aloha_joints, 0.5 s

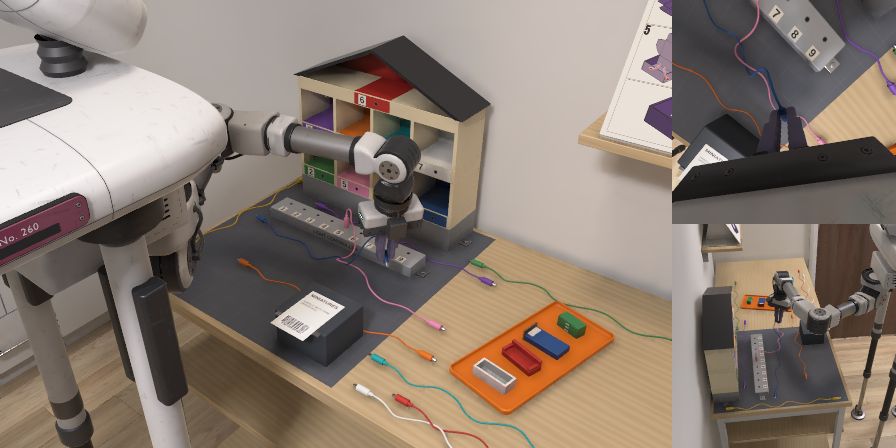R joints -40 95 87 118 92 98 -133, 671 -101 112, 11 17 -98, 83 -56 0, 11. Torso joints 613. Base. Camera -218 -740 865, 64 55 -53, 64 -77 -2
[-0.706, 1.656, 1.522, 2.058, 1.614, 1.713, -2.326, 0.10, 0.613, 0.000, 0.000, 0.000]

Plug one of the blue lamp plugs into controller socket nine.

[-0.649, 1.831, 1.682, 2.114, 1.819, 1.706, -2.261, 0.00, 0.613, 0.000, 0.000, 0.000]
